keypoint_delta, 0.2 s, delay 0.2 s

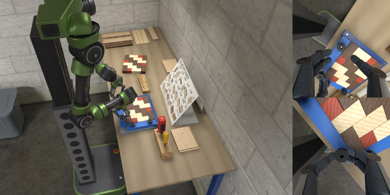R -164 1259 1121, 0 100 0, 96 0 -27, 25, tips 0 -21 144, 12 20 146, -12 21 145. L -198 1200 1275, -1 100 0, 72 1 69, 48, tips 0 33 146, 12 -32 146, -12 -31 146. Base. Camera 1345, 0 69 72, 100 0 0

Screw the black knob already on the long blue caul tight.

R502504502513501497485501505t500522492i500479491m500480492 L500500500497500497503500503t500500500i500499500m500500499 B500500500
